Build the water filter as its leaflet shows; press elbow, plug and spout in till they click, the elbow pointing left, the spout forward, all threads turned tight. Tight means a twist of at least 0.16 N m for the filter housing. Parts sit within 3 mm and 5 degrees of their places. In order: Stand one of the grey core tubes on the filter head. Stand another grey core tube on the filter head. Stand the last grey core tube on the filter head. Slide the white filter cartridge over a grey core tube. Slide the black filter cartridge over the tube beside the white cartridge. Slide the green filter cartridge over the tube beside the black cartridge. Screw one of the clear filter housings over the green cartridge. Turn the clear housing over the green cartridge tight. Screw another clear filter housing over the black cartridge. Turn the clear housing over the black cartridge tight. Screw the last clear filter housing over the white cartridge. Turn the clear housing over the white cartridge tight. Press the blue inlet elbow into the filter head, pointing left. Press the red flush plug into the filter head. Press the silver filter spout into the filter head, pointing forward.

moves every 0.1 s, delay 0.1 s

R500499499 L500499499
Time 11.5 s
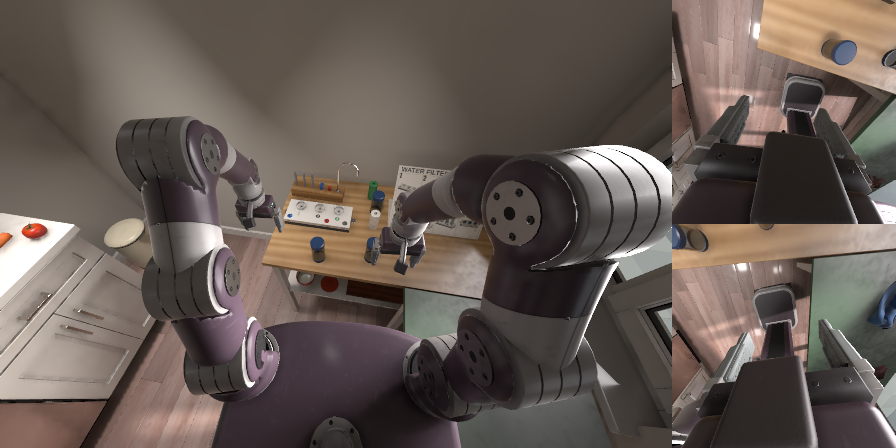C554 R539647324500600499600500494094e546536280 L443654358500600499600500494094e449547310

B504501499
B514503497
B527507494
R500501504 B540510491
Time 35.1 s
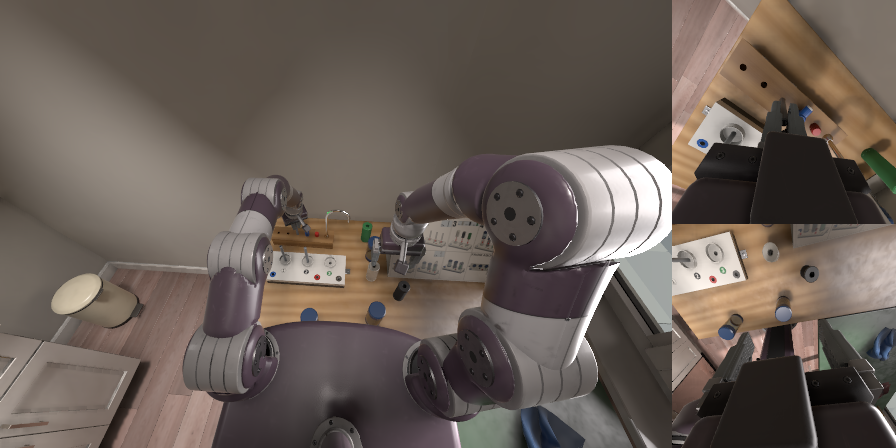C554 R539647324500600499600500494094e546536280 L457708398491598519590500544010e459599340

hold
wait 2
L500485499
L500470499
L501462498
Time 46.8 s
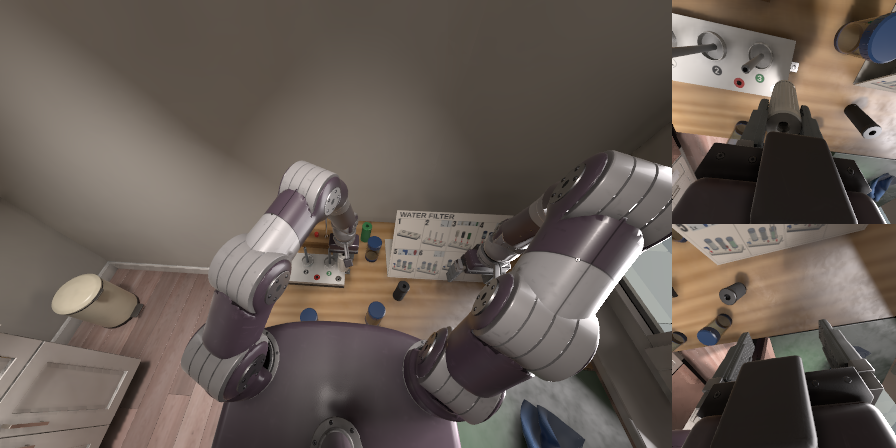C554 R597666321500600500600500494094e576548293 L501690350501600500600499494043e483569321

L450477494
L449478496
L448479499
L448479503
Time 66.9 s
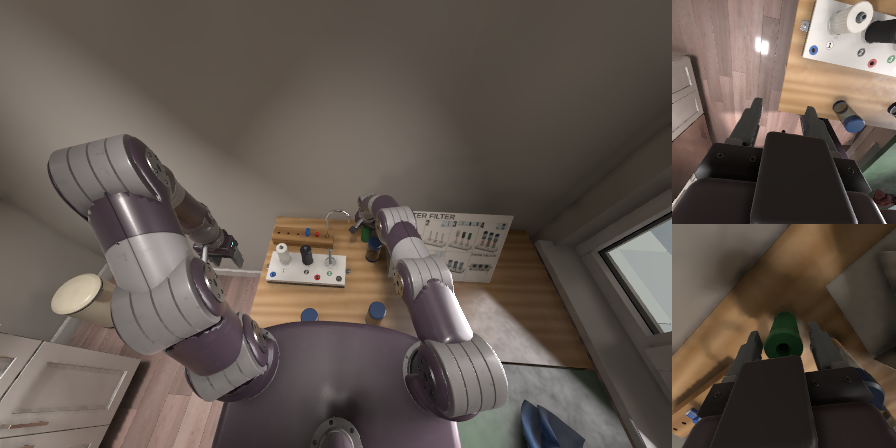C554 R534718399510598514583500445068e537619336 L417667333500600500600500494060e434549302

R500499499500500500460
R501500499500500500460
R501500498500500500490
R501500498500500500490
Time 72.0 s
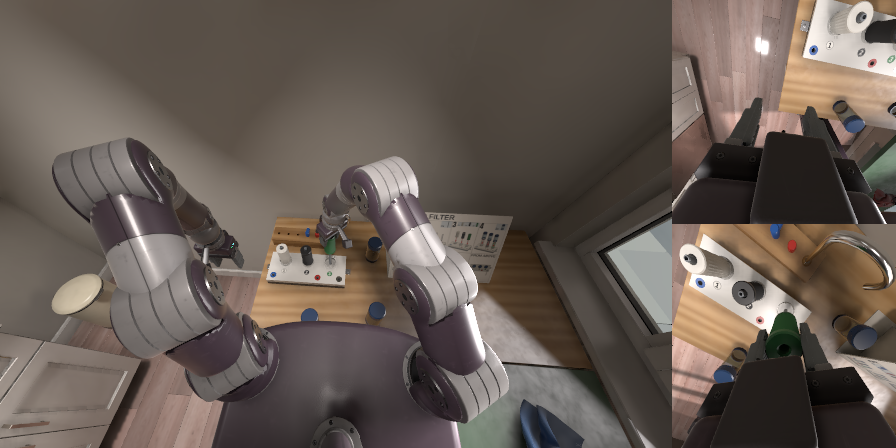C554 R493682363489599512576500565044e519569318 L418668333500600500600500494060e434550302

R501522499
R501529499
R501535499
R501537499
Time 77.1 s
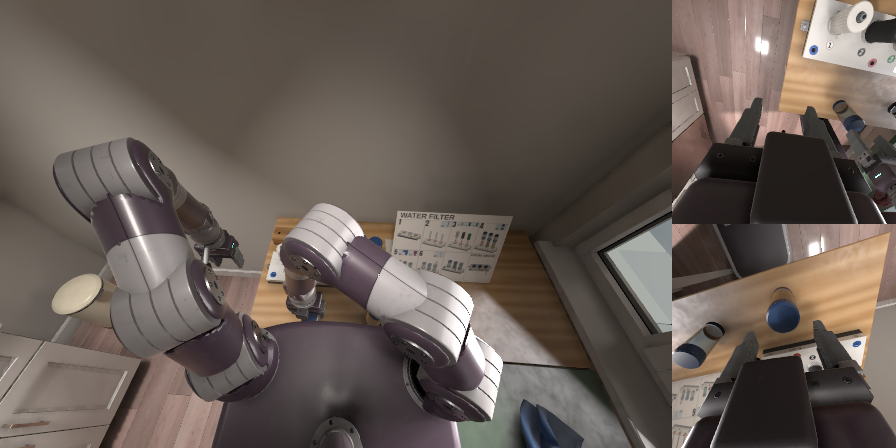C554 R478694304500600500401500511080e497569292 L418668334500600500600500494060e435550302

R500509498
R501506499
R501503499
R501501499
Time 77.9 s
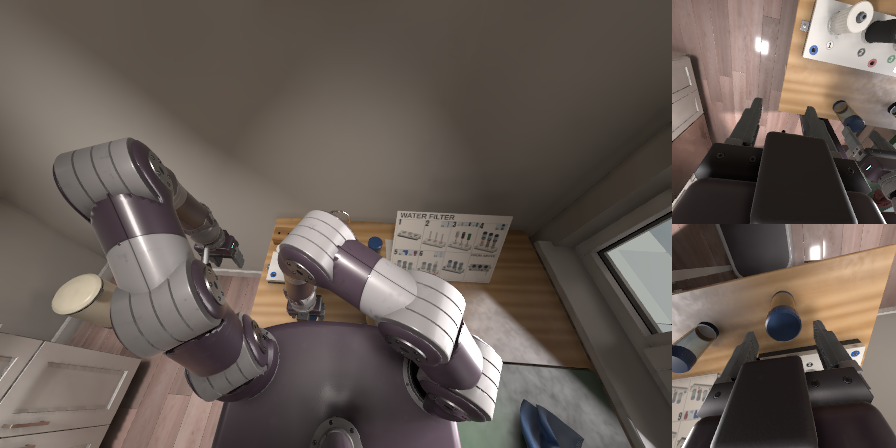C554 R478698303500600500400500507080e494573293 L418668334500600500600500494060e435550302

R502520500500499500500
R502527500
R501528499
R501523499
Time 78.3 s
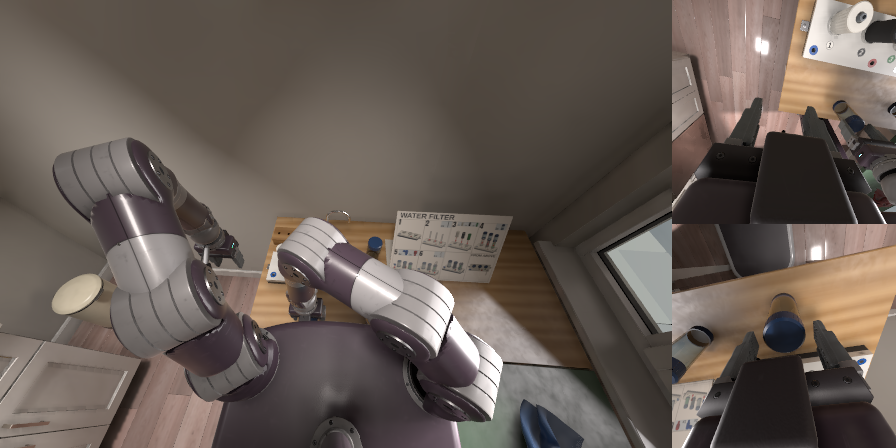C554 R479709303501600500400501506080e491583295 L418668334500600500600500494060e435550302

R501515499
R501507499
R501502499
hold
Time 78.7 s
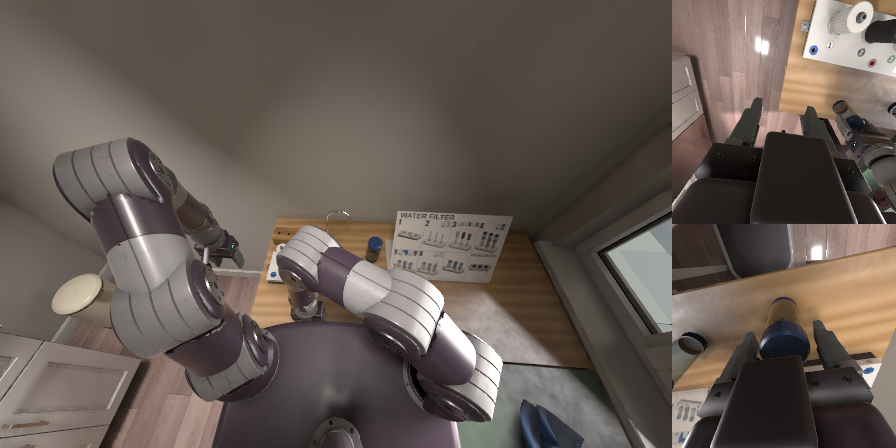C554 R479713303500600500400500506080e490587296 L418668334500600500600500494060e435550302

R501499499500500501460
R501499499500500501460
R501500499500500500460
R501500499500500500490
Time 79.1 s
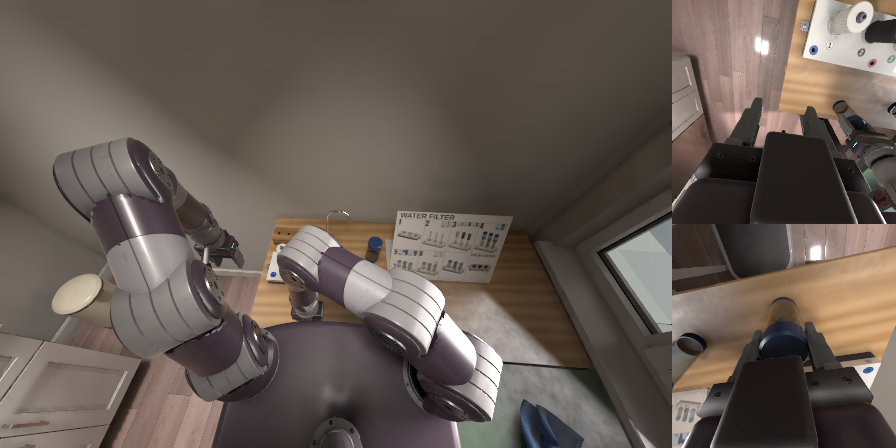C554 R479713303500600500400500506058e490587296 L418668334500600500600500494060e435550302

R501500499500500500490
R501500499500500500490
hold
hold
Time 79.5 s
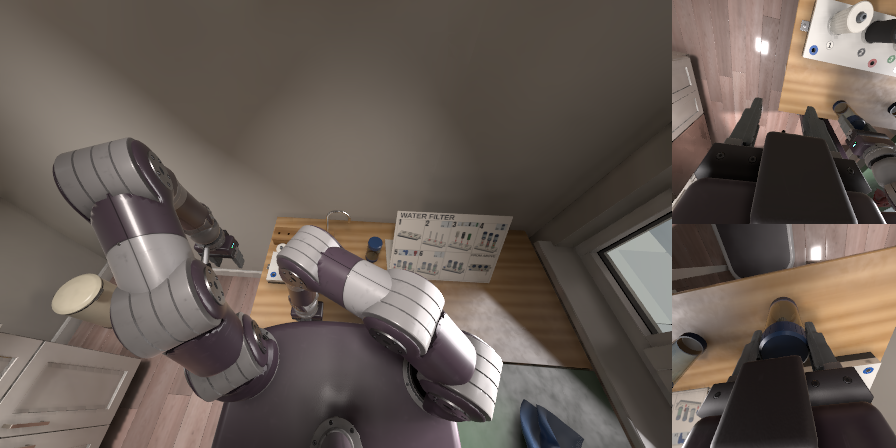C554 R479713303500600500400500506058e490587296 L418668334500600500600500494060e435550302

hold
hold
R502485503
R503470508
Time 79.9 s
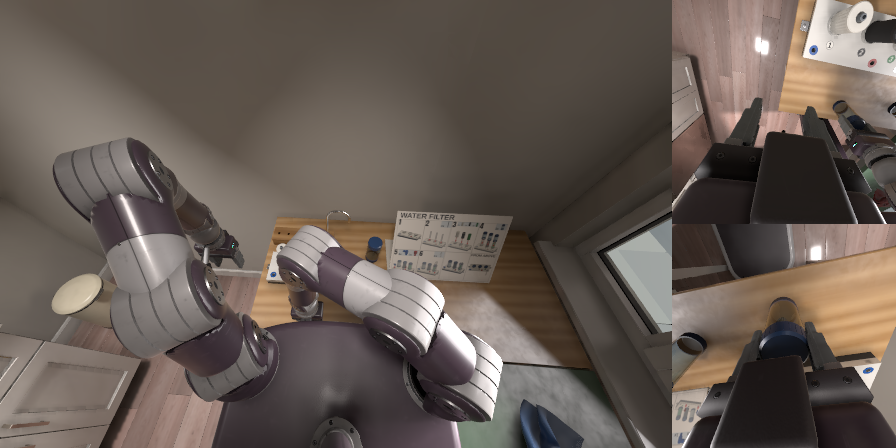C554 R479713303500600500400500506058e490587296 L418668334500600500600500494060e435550302

R506462518
R509461528
R511461535
R512462540
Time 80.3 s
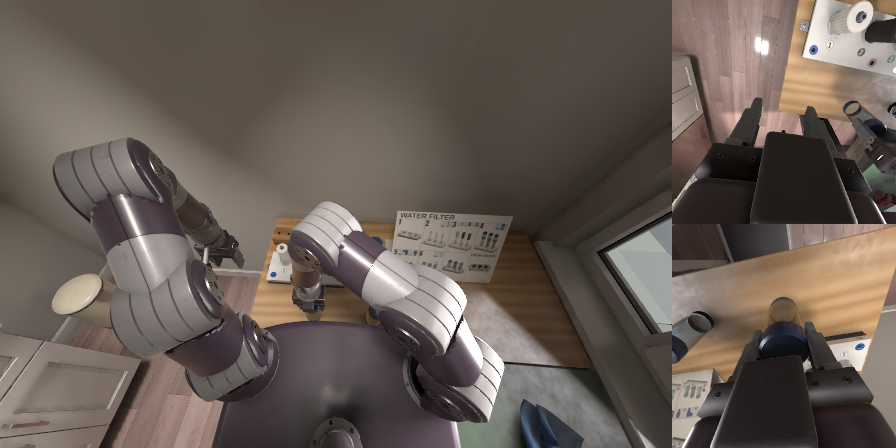C554 R481697312499600500400499506058e497575298 L418668334500600500600500494060e435550302

R513464542
R513466543
R513467544
R513469545
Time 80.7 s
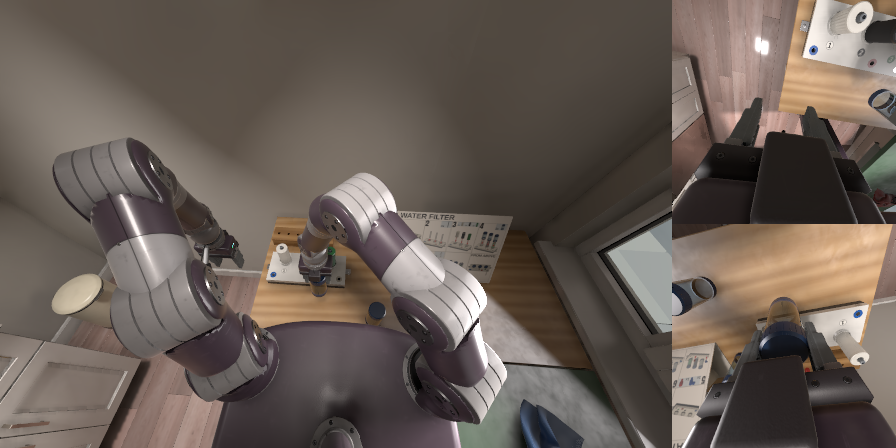C554 R486683330499600499400499506058e508565303 L418668334500600500600500494060e435550302

R514471546
R514472547
R513477544
R512483539
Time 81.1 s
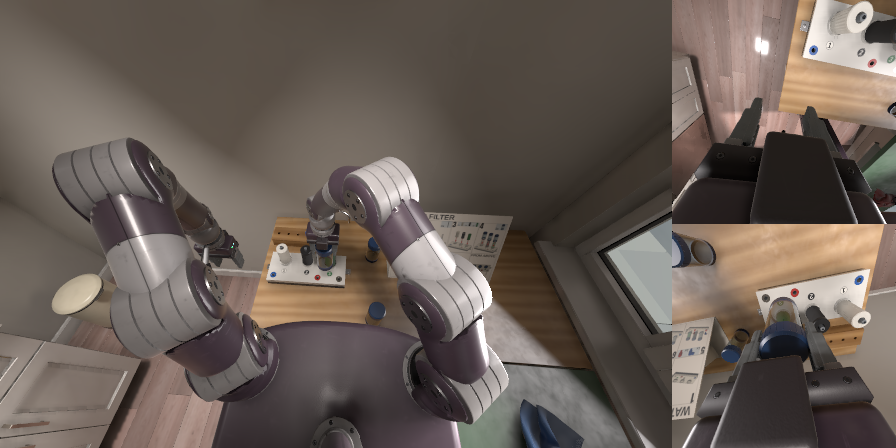C554 R491671349499600499400499506058e516562309 L418668333500600500600500494060e434550302

R510493531502501500500
R507501523
R505506513501500500500
R502507505
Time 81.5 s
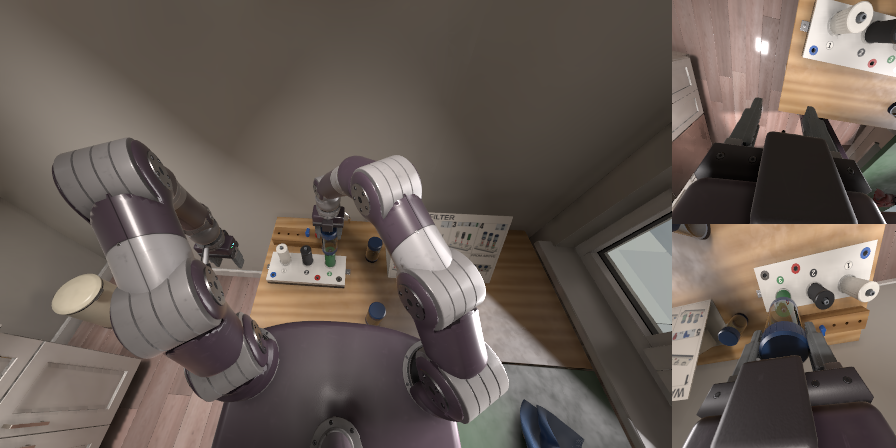C554 R494669361500600500400500507058e519566314 L418668333500600500600500494060e434550302

R501506501
R501503499
R501501499
hold
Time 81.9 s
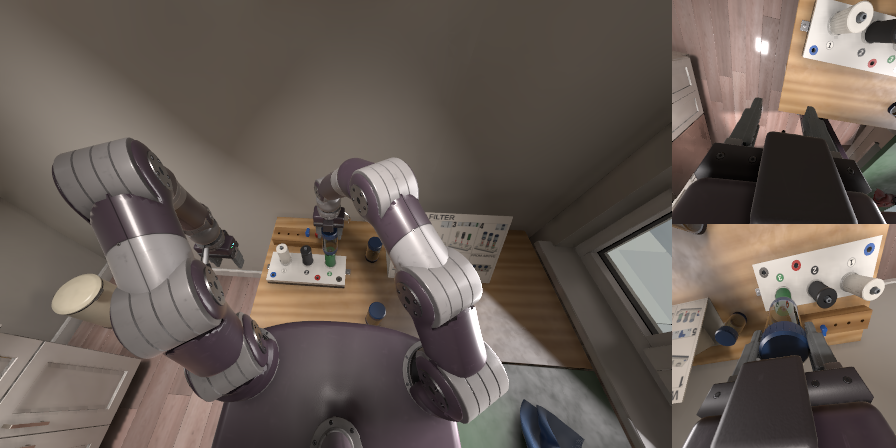C554 R494672362500600500400500507058e519568316 L418668333500600500600500494060e435550302

hold
hold
R500507498
R500516498
R500526499
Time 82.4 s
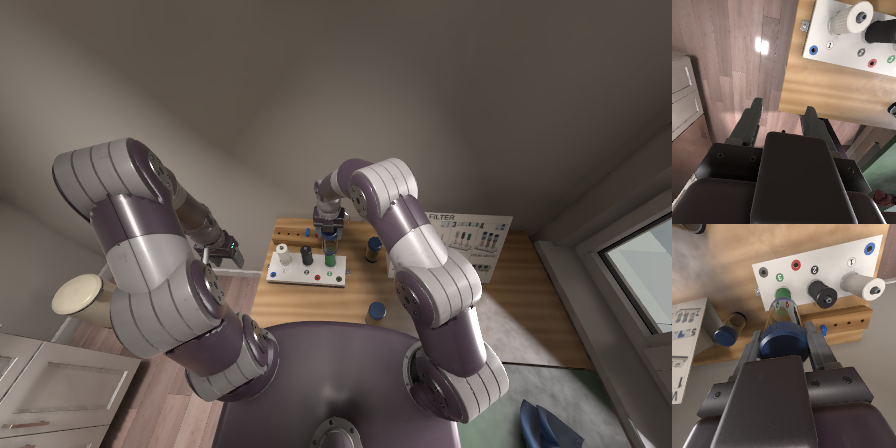C554 R494673362500600500400500507058e519569317 L418668333500600500600500494060e434550302

R501532499
R501536499
R501535499
R501532499
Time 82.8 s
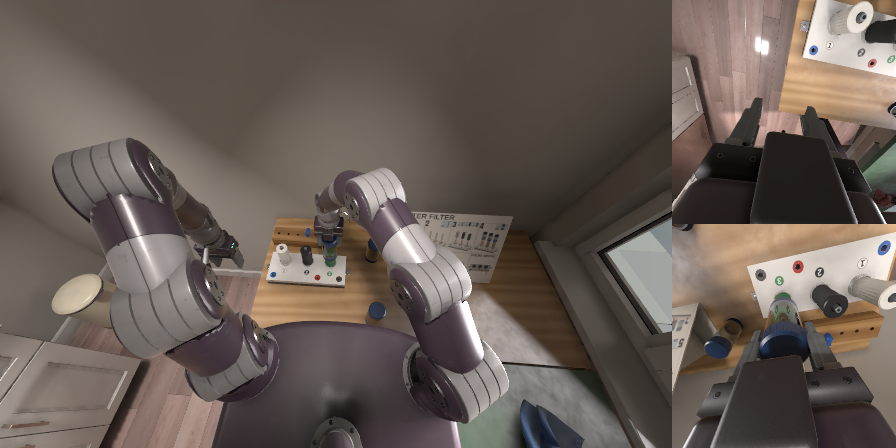C554 R494686362500600500400500507058e517578320 L418668333500600500600500494060e435550302

R501527499
R501519499
R501512499
R501508499
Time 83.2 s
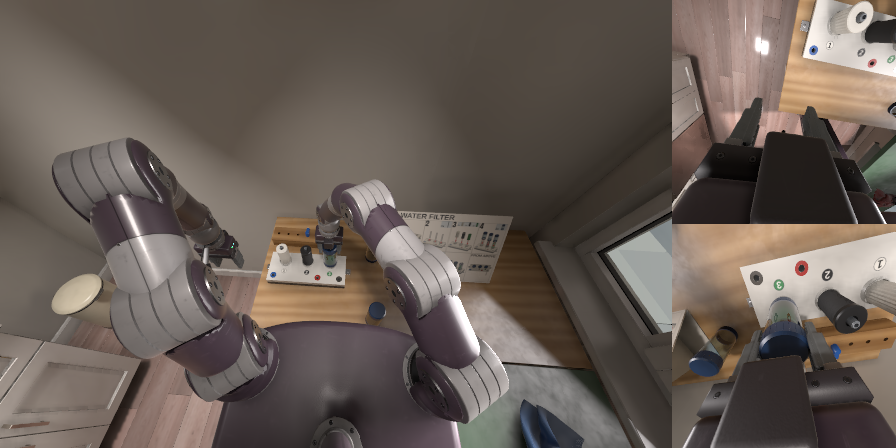C554 R494698362500600500400500507058e515587323 L418668333500600500600500494060e435550302

R501507498
hold
hold
R501500499500505500500
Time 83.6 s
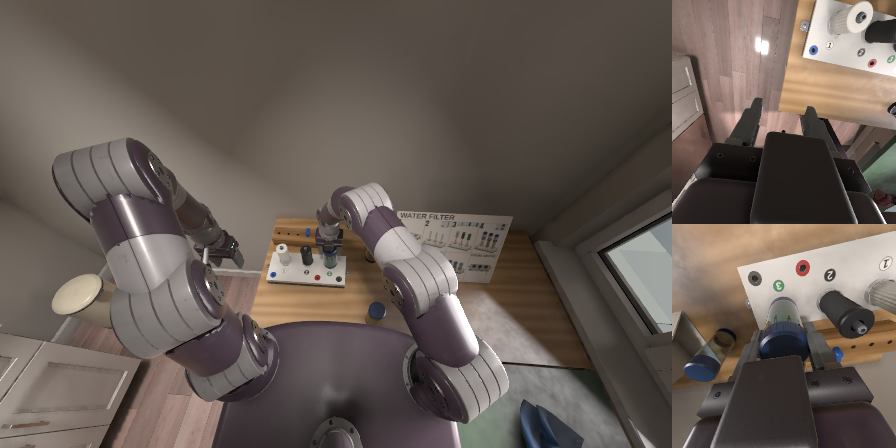C554 R494701362500600500400500507058e515589324 L418668333500600500600500494060e434550302

R501499499500513500500
R501499499500530500500
R501499499500546500500
R501499499500553501500
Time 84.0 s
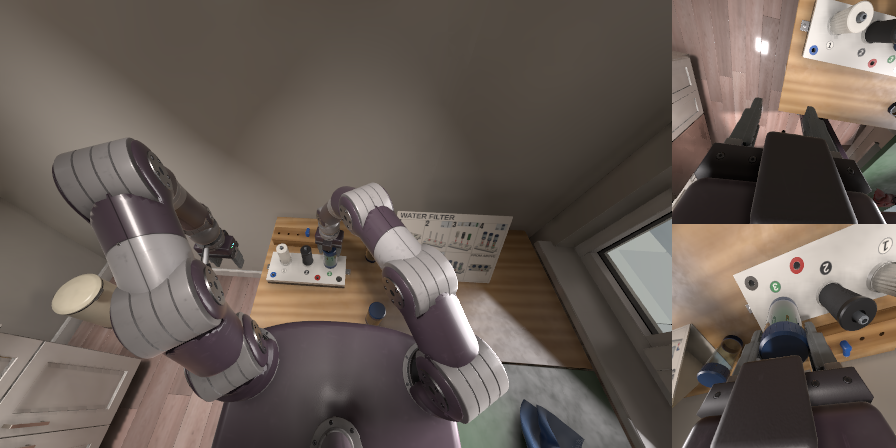C554 R494701362500600500404500529058e515589324 L418668333500600500600500494060e434550302

R501499499500555501500
R501499499500555501500
R501499499500555501500
R501499499500555502500
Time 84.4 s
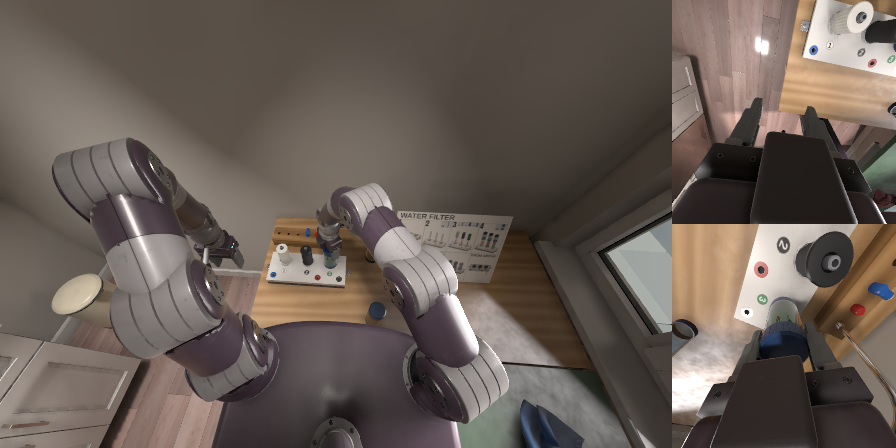C554 R494701362501600500463500593058e515589324 L418668333500600500600500494060e435550302

R501499499500555502500
R501499499500555502500
R501499499500556502500
R501499499500556502500
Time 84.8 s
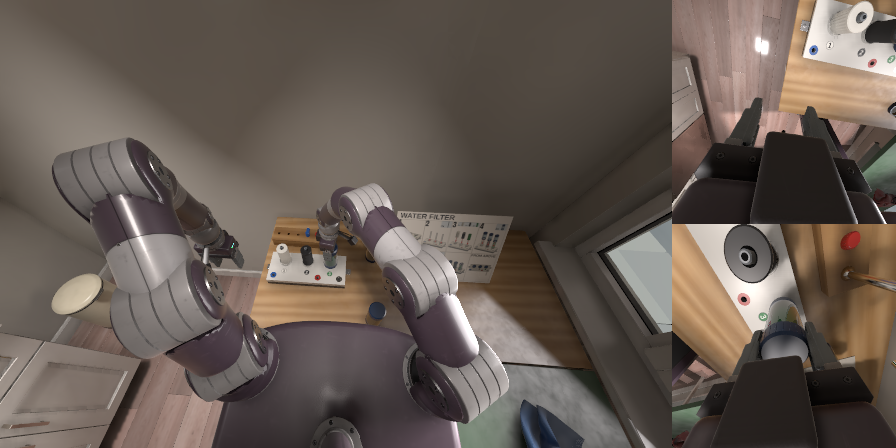C554 R494701362500600500532500595058e515589324 L418668333500600500600500494060e435550302

R501499499500556502500
R501499499500556502500
R501499499500555502500
R501499499500555502500e499498503 Le499501500
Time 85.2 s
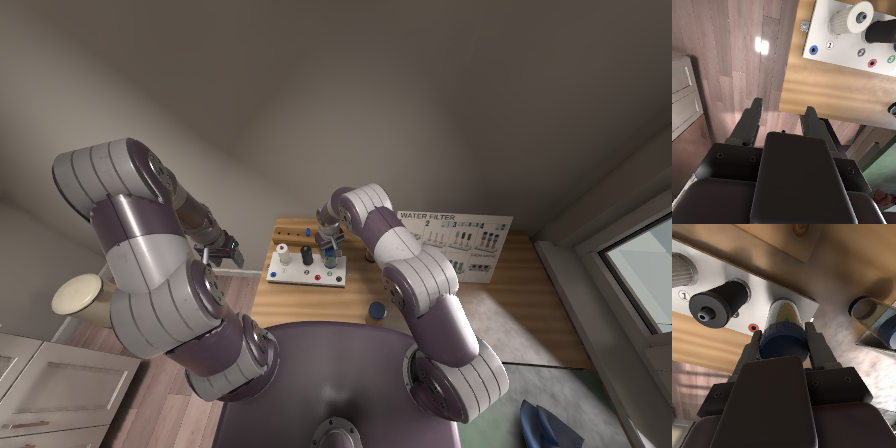C554 R495701362501600500595500530058e515590324 L418668333500600500600500494060e435550302

R501499499500555502500
R501499499500555502500
R501499499500556502500
R501499499501556502500
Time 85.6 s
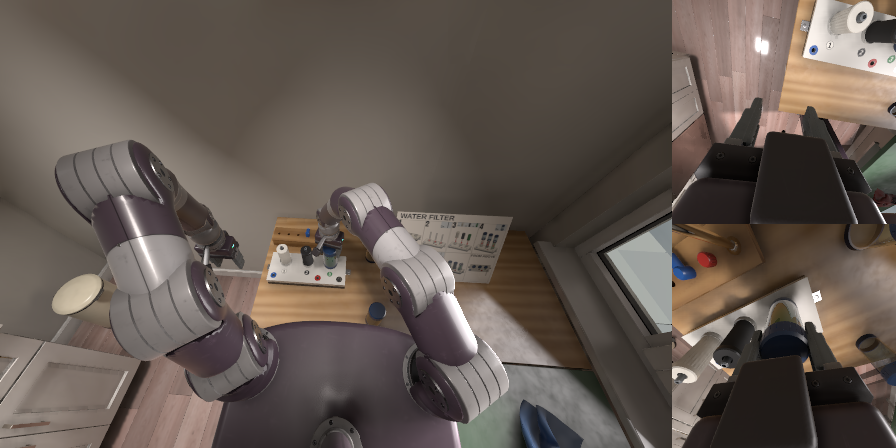C554 R495702362501600500592499461058e515590324 L418669333500600500600500494060e435551302

R501499499501555502500
R501499499501555502500
R501499499501556502500
R501499499501556502500
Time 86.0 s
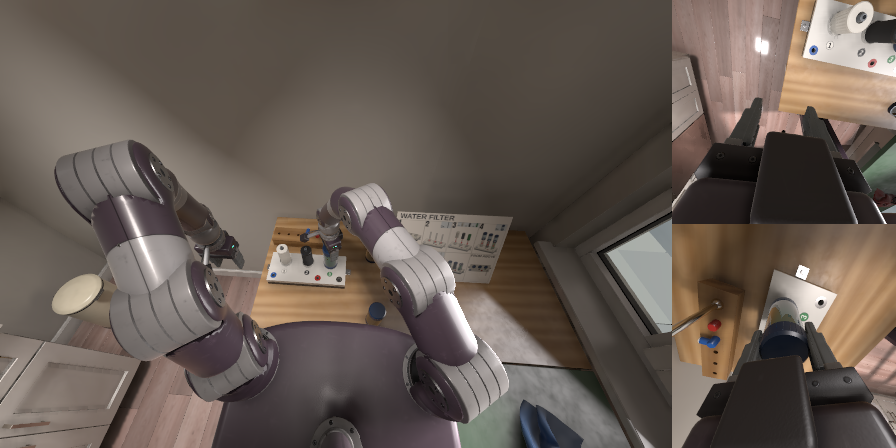C554 R495702362501600499534499406058e515590324 L418669333500600500600500494060e435551301

R501499499501555502500
R501499499501555501500
R501499499501549500510
R501499499501512500500
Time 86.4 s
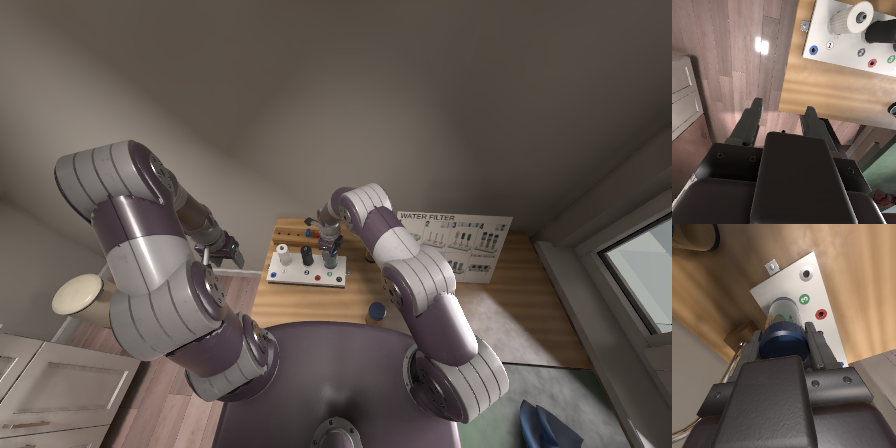C554 R494702362500600499455499411058e515590324 L418669333500600500600500494060e435550302

R501498499501470500500
R500499499501450500500
R500499499500446500500
R501499499500446500500
